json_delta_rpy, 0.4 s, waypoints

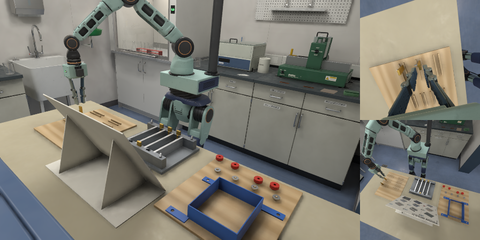R 511 -277 105, 0 0 -100, -100 0 0, 22. Base. Camera 1093 862 521, -71 -58 -40, -64 77 3

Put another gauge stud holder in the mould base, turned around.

{"arm": {"position": {"x": 0.5, "y": -0.8, "z": -31.1}, "rotation": {"roll": -0.2, "pitch": -0.1, "yaw": -0.6}}, "base": {"forward": -0.2, "left": 0.0, "turn_left": 0.0}}
